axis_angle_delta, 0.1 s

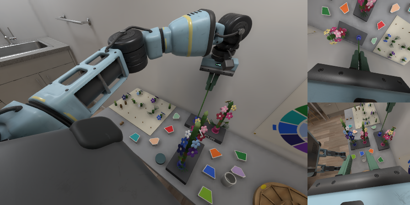R 463 -91 329, -8 67 -73, 99 12 0, 42. L 624 174 247, 0 0 -100, -32 95 0, 4. Base. Head 44 42. Camera 177 58 523, 53 52 -67, 70 -71 0

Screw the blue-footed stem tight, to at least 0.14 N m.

right position: 0.0 0.0 0.0; rotation: 0.67 0.17 0.72 0.1
left position: 0.0 0.0 0.0; rotation: 0.00 0.00 -1.00 24.0; gripper: 0.0
base: 0.0 0.0 0.0
